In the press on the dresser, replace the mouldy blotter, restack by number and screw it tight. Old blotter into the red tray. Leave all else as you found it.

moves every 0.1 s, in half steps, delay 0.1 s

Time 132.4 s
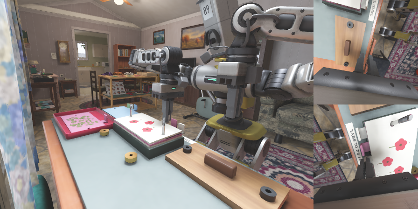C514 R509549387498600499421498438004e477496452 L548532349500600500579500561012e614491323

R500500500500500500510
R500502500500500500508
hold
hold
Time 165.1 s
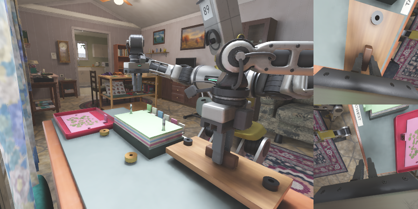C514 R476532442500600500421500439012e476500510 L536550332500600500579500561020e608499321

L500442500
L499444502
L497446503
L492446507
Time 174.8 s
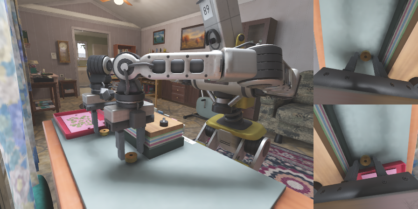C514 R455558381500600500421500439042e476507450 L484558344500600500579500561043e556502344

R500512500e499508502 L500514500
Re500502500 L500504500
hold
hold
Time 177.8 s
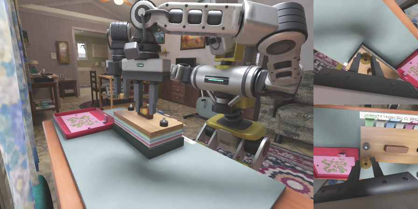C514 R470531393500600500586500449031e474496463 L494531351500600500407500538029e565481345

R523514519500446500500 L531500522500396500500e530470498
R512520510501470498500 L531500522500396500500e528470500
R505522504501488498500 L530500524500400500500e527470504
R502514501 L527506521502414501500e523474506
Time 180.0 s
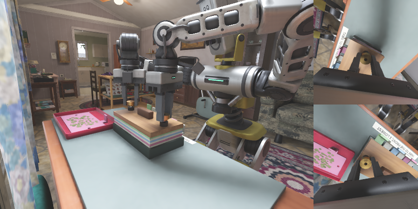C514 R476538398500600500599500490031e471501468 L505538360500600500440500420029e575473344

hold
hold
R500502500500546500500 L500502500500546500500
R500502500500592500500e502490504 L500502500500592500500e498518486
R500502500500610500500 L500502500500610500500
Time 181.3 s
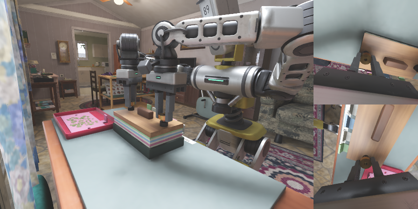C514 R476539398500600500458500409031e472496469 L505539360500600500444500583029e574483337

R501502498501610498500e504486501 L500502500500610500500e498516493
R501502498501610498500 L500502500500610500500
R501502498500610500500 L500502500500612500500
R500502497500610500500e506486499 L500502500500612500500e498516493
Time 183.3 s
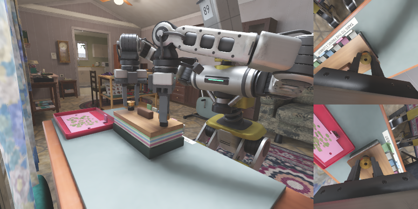C514 R476539398500600500594500533031e478480470 L505539360500600500480500402029e571498333

hold
hold
R500500500500490500500 L498500499500490500500
R500500500500452500500 L498500499500452500500
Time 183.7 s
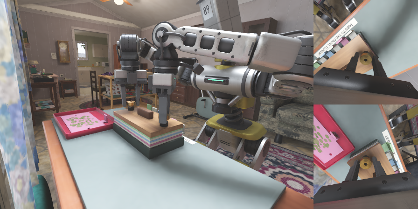C514 R476539398500600500594500533039e478481470 L506539360500600500480500402039e571498332

R500502500500412500500e493514499 L500500500500412500500e503488503
R500502500500394500500 L500500500500394500500
R500500500500390500500 L500500500500390500500
R500500500500390500500e493516499 L500502500500388500500e503488500
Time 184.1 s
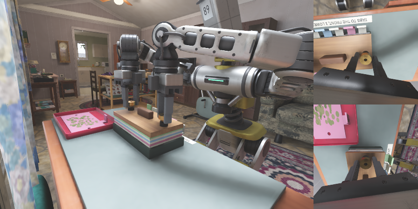C514 R476539398500600500555500584039e477483470 L505539360500600500543500410039e571497333

R500502500500390500500 L500502500500390500500
R500502500500388500500 L500500500500390500500
R500502500500388500500e494516498 L500502500500388500500e502486504
R500500500500390500500 L500502500500388500500
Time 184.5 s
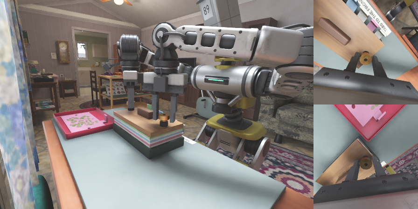C514 R476540398500600500475500597039e475488470 L505539359500600500596500472039e572495333

R500500500500390500500 L502500501500390500500e502484504
R498502499500390500500 L500500500500390500500
R500502500500390500500e497512497 L500500500500390500500e502484504
R500500500500388500500 L500502500501390498500
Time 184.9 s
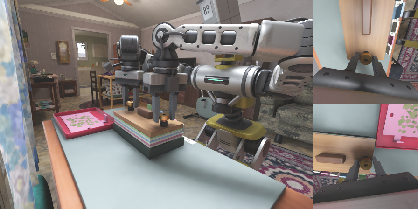C514 R476540398500600500411500547039e474491470 L505540360500600500585500552039e573492334

R500500500500388500500 L500500500500390500500e503484505
R500502500500390500500 L500502500500388500500
R500502500500390500500e497510497 L500500500500388500500e502482507
R500502500500390500500 L500500500500390500500
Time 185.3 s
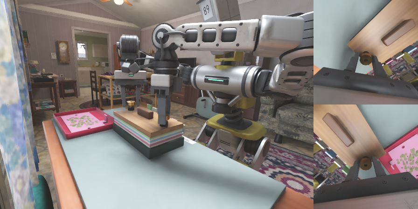C514 R476540398500600500406500465039e473494469 L505540360500600500518500598039e573488335

R500500500500390500500 L500500500500390500500
R500502500500388500500e498510499 L499502502500390500500e504482508
R500500500500388500500 L500502500500390500500
R502500501500390500500 L500500500500390500500e505478509
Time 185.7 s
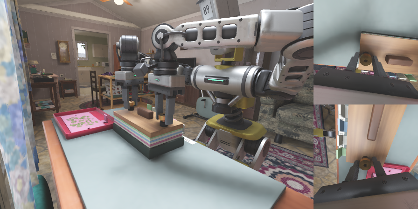C514 R476540398500600500463500407039e472497469 L505540360500600500440500580039e573485336

R500502500500390500500 L500502500500388500500
R500502500500390500500e498508499 L500500500500388500500
R500502500500390500500 L500500500500390500500
R500500500500388500500 L500500500500390500500e504476514
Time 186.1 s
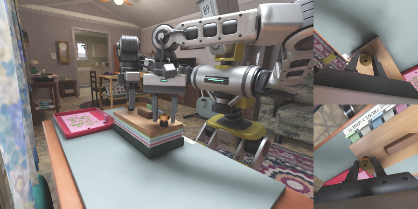C514 R476540398500600500543500410039e472499468 L505540360500600500400500508039e574480339

R500500500500388500500 L500502500500390500500
R500500500498390499500e498506499 L500500500500390500500
R500502500498398499500 L500500500500396500500
R500502500500436500500 L500500500499436502500
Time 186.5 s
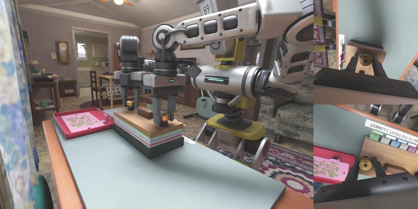C514 R476540398500600500596500471039e471501468 L505540359500600500426501432039e574476342

R500500500500476500500 L500502500500478500500
L500500500500496500500
hold
hold
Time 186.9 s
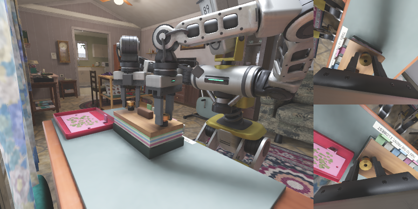C514 R476540398500600500600500491039e471502468 L505540360500600500441500419039e575474343

R500500500500500500461 L500500500500502500461
hold
hold
hold
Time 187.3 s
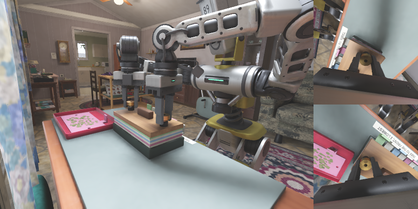C514 R476540398500600500600500491029e471502468 L505540360500600500440500420031e575474343

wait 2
R500500500500548500500 L500500500500546500500e501506496
R500500500500594500500 L500500500500592500500
R500500500502610501500e503488503 L500500500500608500500e500522484
R500500500502610501500 L500500500500610500500
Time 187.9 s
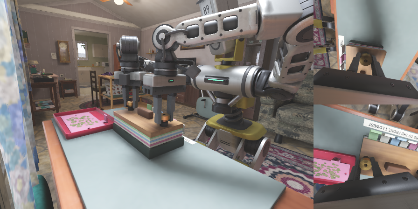C514 R476540398500600500586500448029e471501468 L505540360500600500412500453031e575476341

R500500500502610501500 L500500500500612500500e498522486
R500500500502610501500 L500500500500612500500
R500500500502610501500e503486500 L500500500500610500500e498518490
R501500498500610500500 L500500500500610500500
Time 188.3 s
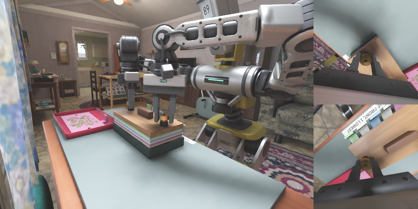C514 R476541398500600500519500402029e471499469 L505540360500600500406500534031e574481338

R501500498501612498500 L500500500500610500500
R501500498501612498500e504486498 L500500500500610500500e498516493
R501500498501610498500 L500500500500612500500
R501500498501610498500 L500500500500612500500
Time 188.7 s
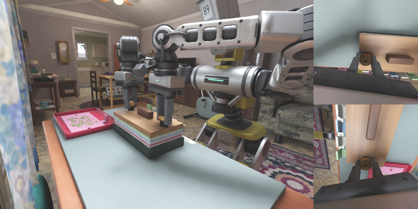C514 R476541398500600500440500420029e472497469 L505541360500600500462500592031e574485336

R501500498501612498500e504486498 L500500500500610500500e497514495
R501500498501612498500 L500500500500610500500
R500500497501610498500 L500500500500610500500
R500500497501610498500e504486498 L500500500500612500500e498514496
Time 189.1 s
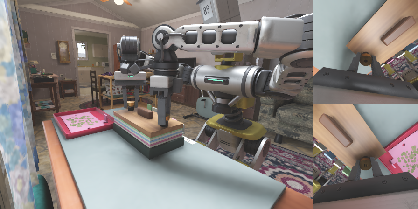C514 R476541398500600500400500491029e473494470 L505541360500600500543500590031e573489335

R500500497501612498500 L500500500500612500500
R500502497500612500500 L500500500500610500500
R500502497500610500500e506484499 L500500500500610500500e497510497
R500502497500610500500 L500500500500612500500
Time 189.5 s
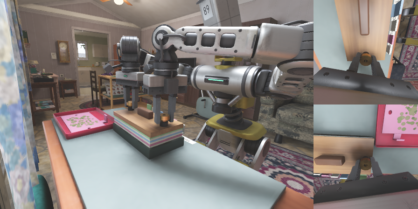C514 R476541398500600500426500568029e473492470 L505541360500600500596500529031e572493333

R500502497500612500500 L500500500500612500500
R498502499500612500500e507484501 L500500500500610500500e498510499
R498502499500610500500 L500500500500610500500
R498502499500610500500 L500500500500610500500
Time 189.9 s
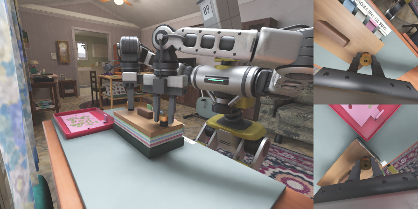C514 R476541398500600500501500600029e475488470 L505541360500600500586500448031e572495333

R498502499500612500500e508480499 L500500500500610500500e500510497
R498502499500612500500 L500500500500612500500
R498502499500610500500 L500500500500612500500
R498502499500602500500e510482498 L500500500500602500500e500508497
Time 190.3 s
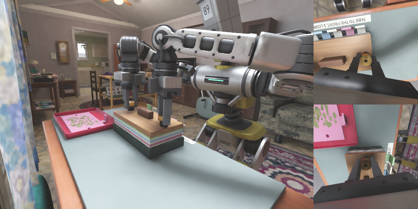C514 R476541398500600500575500567029e477484470 L505541360500600500519500402031e571498333

R500502500500564500500 L500500500500564500500
R500500500500524500510 L500500500500524500510
L500500500500504500508
hold
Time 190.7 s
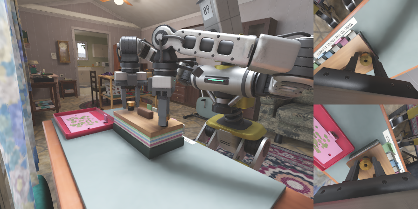C514 R476541398500600500595500533039e478481470 L505541360500600500480500402040e571499332

R500500500
R500500500500492500500 L500500500500492500500
R500500500500454500500 L500500500500454500500
R500500500500412500500 L500500500500412500500e504490501
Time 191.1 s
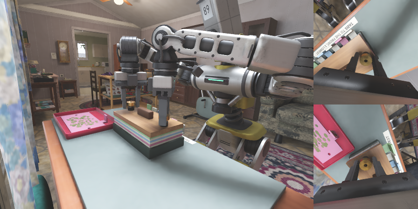C514 R476541398500600500592500539039e478482470 L505541360500600500486500401039e571499332

R499500502500392500500 L500500500500392500500
R500500500500390500500e493516499 L500500500500390500500
R500502500500390500500 L500502500500390500500
R500500500500388500500 L500500500500388500500e503484503
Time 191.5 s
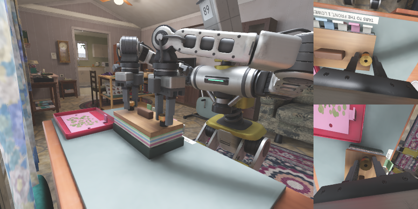C514 R476541398500600500537500593039e476486470 L505541360500600500561500421039e571497333

R500500500500388500500 L500500500500388500500
R500500500500390500500e495512496 L500500500500390500500
R500502500500390500500 L500500500500390500500
R500500500500390500500 L500498500500390500500e502484504
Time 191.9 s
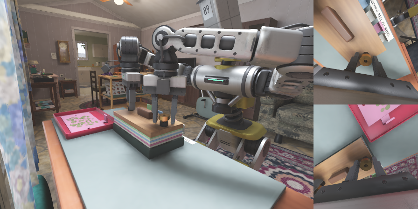C514 R476541398500600500455500590039e474489470 L505541360500600500600500492039e572495333

R500500500500390500500 L500500500500390500500
R500500500500390500500e497512497 L500500500500388500500e503484505
R500500500500388500500 L500500500500388500500
R500498500500388500500 L500500500500390500500e503484505
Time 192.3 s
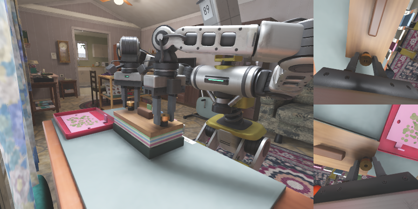C514 R476541398500600500404500527039e473492470 L505541360500600500572500569039e573491334

R500500500500390500500 L500500500500390500500
R500502500500390500500e497508497 L500500500500390500500
R500500500500390500500 L500500500500390500500
R500500500500388500500 L500500500500388500500e504480508
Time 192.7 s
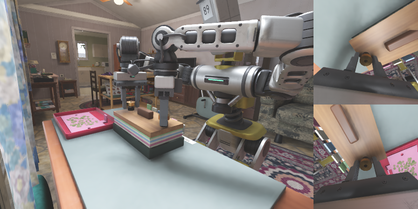C514 R476541398500600500415500447039e472495469 L505541359500600499498501600039e573488335

R500502500500388500500 L500500500502388501500
R500500500500390500500e498508499 L500498500502390501500
R500500500500390500500 L500500500500390500500
R500498500500390500500 L502500501500390500500e501478511
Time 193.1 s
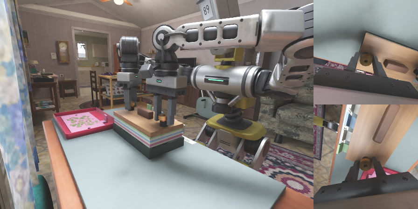C514 R476541398500600500483500402039e472498469 L505541360500600500424500565039e574484336

R500500500500390500500 L500500500500390500500
R500500500500388500500e498506499 L500500500500390500500e502476514
R500500500500388500500 L500500500500388500500
R500500500498390499500 L500500500500388500500
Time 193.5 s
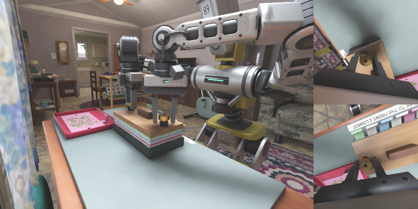C514 R476541398500600500562500421039e471500468 L505541360500600500401500488039e574480339

R500502500498390499500e498508499 L500500500500390500500e502478517
R500502500500396500500 L500500500500398500500
R500498500500436500500 L500500500500436500500
R500500500500478500500 L500500500500476500500
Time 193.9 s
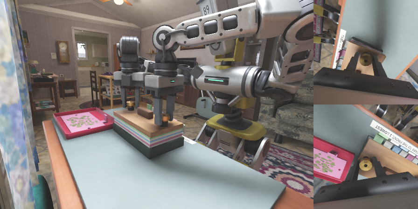C514 R476541398500600500599500486039e471502468 L505541360500600500437500422039e575475342

hold
R500500500500500500500
R500500500500500500461 L500500500500502500461
hold
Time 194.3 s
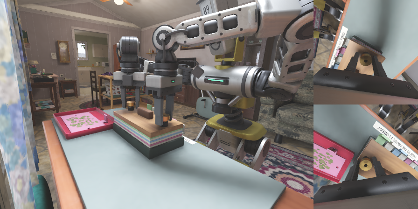C514 R476541398500600500600500490039e471502468 L505541360500600500441500419038e575475343

hold
hold
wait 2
R500500500500546500500 L500500500502546501500e501506493
R500500500500594500500 L500500500502592501500
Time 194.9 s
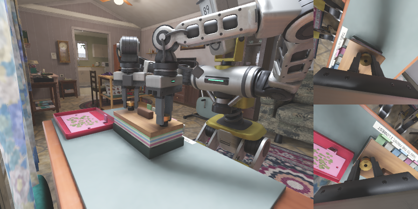C514 R476541398500600500600500490031e471502468 L505541360500600500440500420029e575475343

R500500500500610500500e502488501 L500500500500610500500
R500500500500610500500 L500500500500610500500
R500500500500610500500 L500500500500610500500e497520488
R500500500500610500500 L500500500500610500500
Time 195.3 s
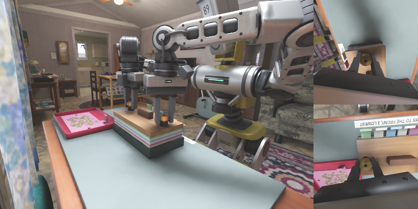C514 R476541398500600500566500425031e471500469 L505541360500600500402500482029e574479339

R500500500500610500500e503488500 L500500500500612500500
R501500498500612500500 L500500500500612500500
R501500498500612500500 L500500500500610500500e498516493
R501500498502610501500 L500500500500610500500
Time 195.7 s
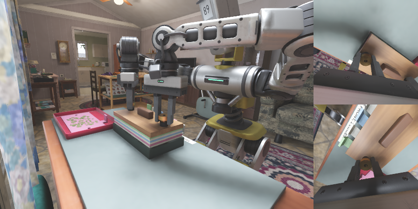C514 R476541398500600500488500401031e472498469 L505541360500600500421500561029e574484337

R501500498500610500500e504484498 L500500500500610500500
R501500498500610500500 L500500500500610500500
R501500498501612498500 L500500500500612500500e497514495
R501500498501612498500 L500500500500612500500
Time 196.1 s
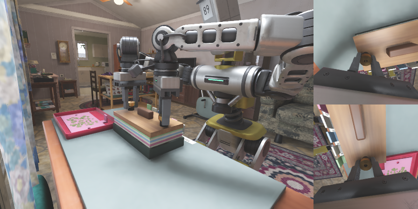C514 R476541398500600500419500442031e472496470 L505541360500600500492500600029e573488335

R500500497500610500500e504488498 L500500500500610500500
R500500497500610500500 L500500500500610500500e498512496
R500500497501610498500 L500500500500610500500
R500500497500610500500e506484499 L500500500500612500500
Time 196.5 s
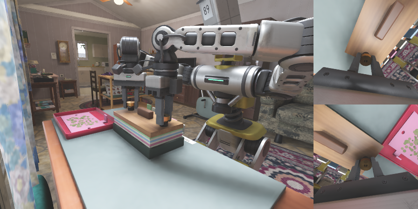C514 R476541398500600500402500522031e473493470 L505541360500600500569500573029e573491334

R500500497500612500500 L500500500500612500500
R500500497500612500500 L500500500500610500500e498508499
R500500497500612500500 L500502500500610500500
R498500499500610500500e507482501 L500502500500612500500
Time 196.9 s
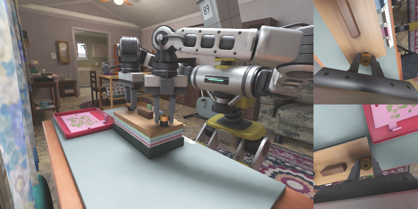C514 R476541398500600500451500587031e474490470 L505541360500600500600500498029e572494333

R498500499500610500500 L500502500500612500500
R498500499500612500500 L500502500500610500500e500510497
R498500499500612500500 L500502500500610500500
R498500499500610500500e510480498 L500502500500610500500
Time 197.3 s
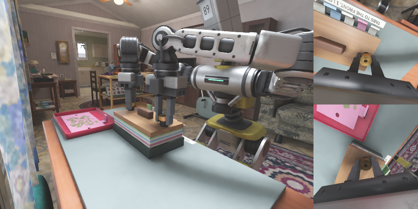C514 R476541398500600500531500595031e475487470 L505541360500600500565500424029e571497333

R498500499500610500500 L500502500500612500500
R498500499500604500500 L500502500500604500500e498506499
R500500500500564500500 L500502500500564500500
R500500500500522500510 L500500500500522500510
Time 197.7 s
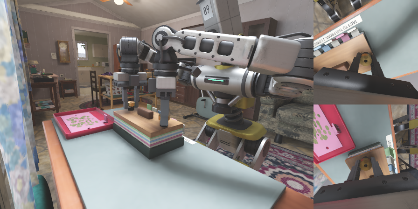C514 R476541398500600500591500542031e477483470 L505541360500600500490500401029e571499332

R500500500500504500508 L500500500500504500500
hold
hold
R500500500500492500500 L500500500500492500500
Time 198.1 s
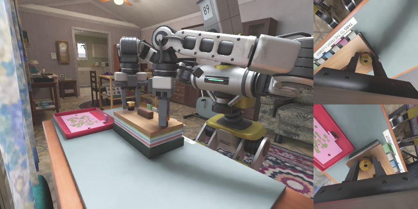C514 R476541398500600500594500533039e477482470 L505541360500600500480500402039e571499332

R500500500500454500500 L500500500500454500500
R500500500500412500500e494512498 L500500500500412500500
R500500500500392500500 L500500500500392500500
R500500500500390500500 L500500500500388500500e503486503
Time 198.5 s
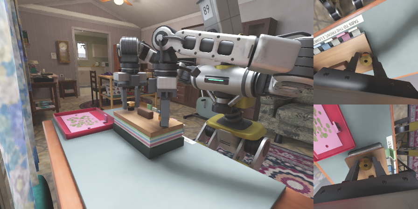C514 R476541398500600500578500563039e476484470 L505541360500600500513500401039e571499332

R500500500500390500500 L500500500500390500500
R500500500500390500500e494514498 L500500500500390500500
R500500500500388500500 L498500499500390500500
R500500500500388500500 L500500500500388500500e502484504
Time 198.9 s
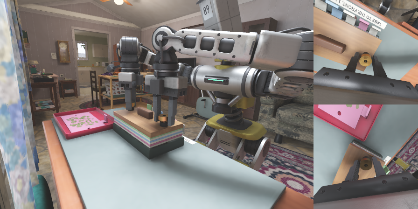C514 R476541398500600500506500600039e475488470 L505541360500600500582500443039e572496333

R499500502500390500500 L500500500500388500500
R499500502500390500500e497510497 L500500500500390500500
R500500500500390500500 L500500500500390500500
R501500498500390500500 L500500500500390500500e503482505
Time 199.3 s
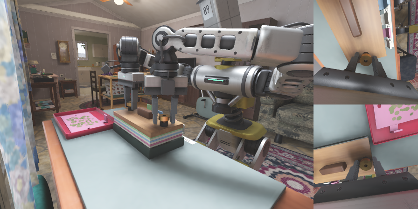C514 R476541398500600500430500571039e474491470 L505541360500600500597500523039e572494333

R500500500500388500500 L500500500500390500500
R500500500500388500500e497510497 L500498500500388500500
R500500500500390500500 L500500500500388500500
R500498500500390500500 L500500500500390500500e503482505
